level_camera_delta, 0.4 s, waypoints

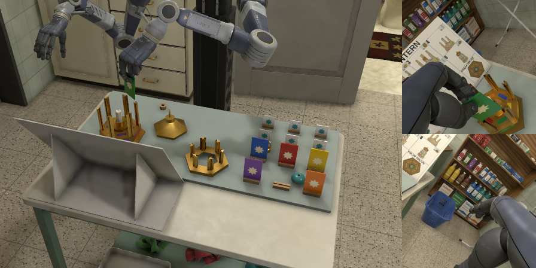R -532 809 1460, -11 90 -41, -23 -43 -87, 96, tips 15 -12 123, 21 106 124, 4 106 125, -13 107 122, -28 104 102. L -221 747 1214, -16 99 2, 73 10 68, 0, tips 16 -41 123, 23 -53 125, 6 -52 125, -10 -42 56, -22 -42 51. Base. Camera 1813, 0 63 78, 100 -1 0

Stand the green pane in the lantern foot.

R500500500 L501508500499501500500t507458471i494524486m498523484r500500500l501500500 B500500500
